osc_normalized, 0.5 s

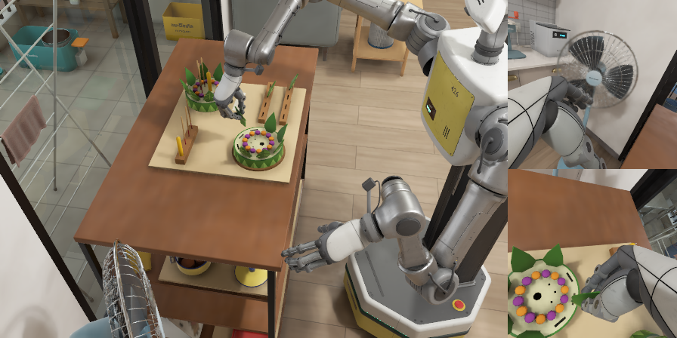R 680 -226 157, -33 -16 -93, 84 40 -37, 3, tips 17 41 134, 26 60 136, 7 61 135, -10 43 70. L 600 341 229, 50 -53 -68, -78 -62 -9, 104, tips 9 10 133, 25 -112 135, 7 -113 135, -11 -113 131. Camera 793 961 1155, -9 -68 -73, -99 16 -3

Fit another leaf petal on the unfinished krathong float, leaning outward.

[0.149, 0.245, -0.109, 0.005, -0.005, -0.529, 1.00, 0.000, 0.000, 0.000, 0.000, 0.000, 0.000, 0.000, 0.000, 0.000, 0.000, 0.000, 0.000, -0.001, 0.003, -0.001, 0.000, 0.000, 0.000, -1.00, 0.000, 0.000, 0.000, 0.000, 0.000, 0.000, 0.000, 0.000, 0.000, 0.000, 0.000, 0.000]
